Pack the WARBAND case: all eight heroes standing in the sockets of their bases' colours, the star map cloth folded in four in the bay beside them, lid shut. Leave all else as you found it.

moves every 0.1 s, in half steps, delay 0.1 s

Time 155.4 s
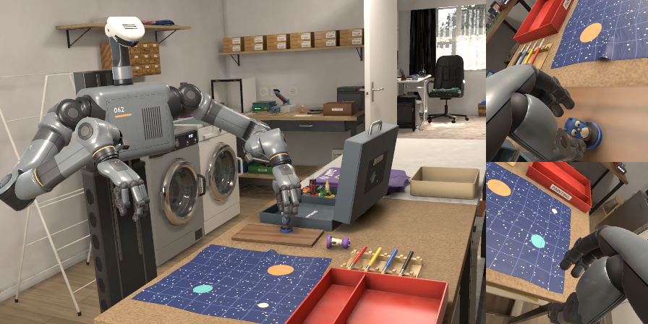C511 R427593578500600500574500433046t517515623i526578625m506578624r487540567e342586631 L525623646501600499469501595037t517480624i526427625m506426625r487460566e515580763

L504524502t500496499i500502499m500502499
Lt500498500i500501500m500502500
Lm500501500
Lt500499500i500502500m500502500
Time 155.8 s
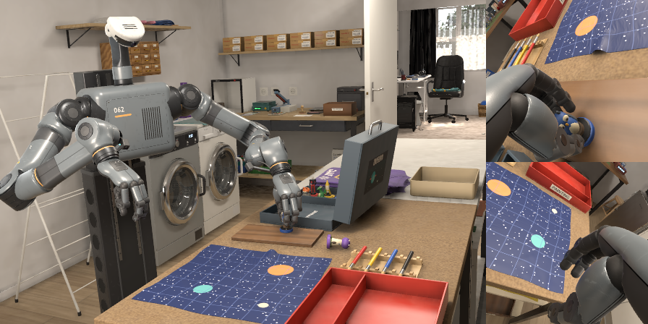C511 R427593578501600500574500433046t517515623i526578625m506578624r487540567e342586631 L525625646501600499469501595030t517476624i526430625m506430624r487460566e514581763

Lt500495500i499506500m500505500
hold
Lt500495500i500505500m500504500
Lt500496500i499506500m500505500
Lt500496500i499506500m500505500
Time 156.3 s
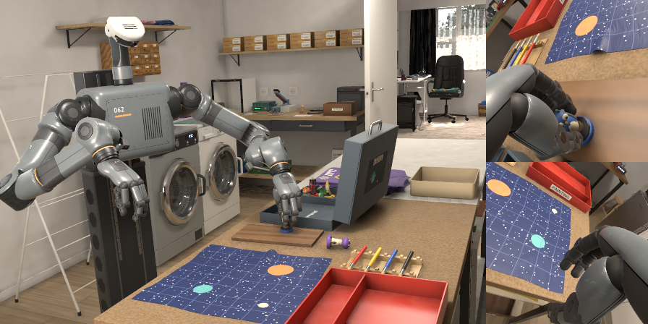C511 R427593578501600500574500433046t517515623i526578625m506578624r487540567e342586631 L525625646501600499469501595020t517472624i525436625m506435624r487460566e514581763

Lt500501500i500501500m500505500
Lt500497499i500503499m500500499
Lt501492498i500504499m500501499r500500499
Lt501489498i500505499m500501499r500500497
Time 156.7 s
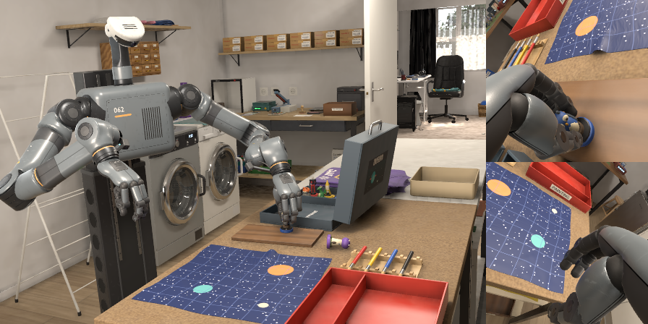C511 R427593578501600500574500433046t517515623i526578625m506578624r487540567e342586631 L525625646501600499469501595018t517472624i525438625m506438624r487460566e514581763

L502500501t501491498
L501482503500498500500m500503499r500500497
L503458503t501492498i500506498m500504499r500500497
L504428506500498500500
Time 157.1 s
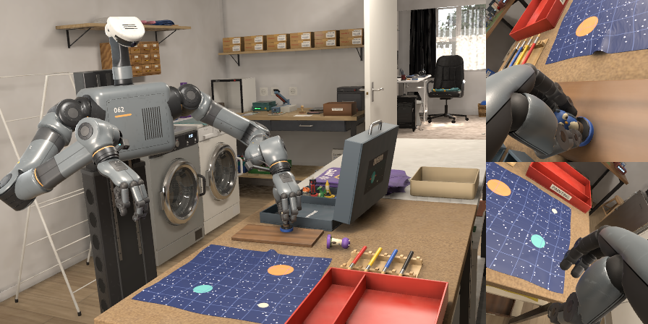C511 R427593578500600500574500433046t517515623i526578625m506578624r487540567e342586631 L525622646501600499469501595017t517470624i525438625m506437624r487460563e515580763

L510414516r500500497
L528428541502496501500t501491497r500500497
L548456570501496503500t501489497i499506498m500504498
L559482588499496502500i499507498r500499498
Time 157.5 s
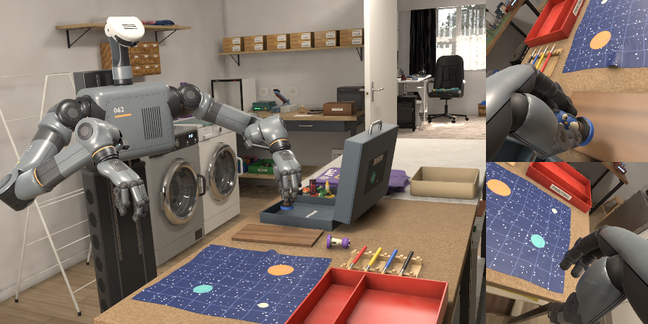C511 R427593578501600500574500433046t517515623i526578625m506578624r487540567e342586631 L529606652501600500466501594016t517470623i525438625m506438625r487460559e518572771

L564498592
L562504592502498501500r500499499
L562504592502496501500r500499499
L562504592
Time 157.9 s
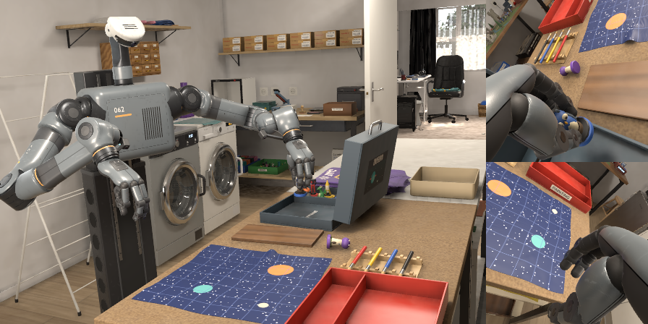C511 R428593578501600500574499433046t517515623i526578625m506578624r487540567e342586631 L543604672501600499464501593016t516470623i525438625m506438624r487459558e514564788

L562504592502498501500
L562504592502498501500
L563504590501498503500
L563504590499498502500
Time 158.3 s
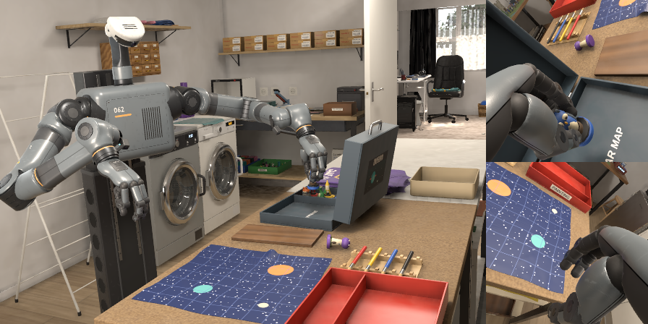C511 R427593578501600500574499433046t517515623i526578625m506578624r487540567e342586631 L557604695501600499461501592016t516470623i525438625m506438624r487458557e508558799

L563502588500496500500
L565502589
L565500589502498501500
L566502591502496501500
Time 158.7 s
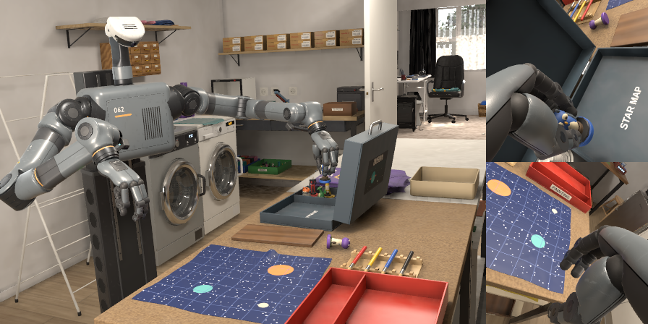C511 R427593578501600500574499433046t517515623i526578625m506578624r487540567e342586631 L569604712501600499459501591016t516470623i525438625m506438624r487458557e503559804

L568504592
L565512584503496499500
L557524572
L539548546
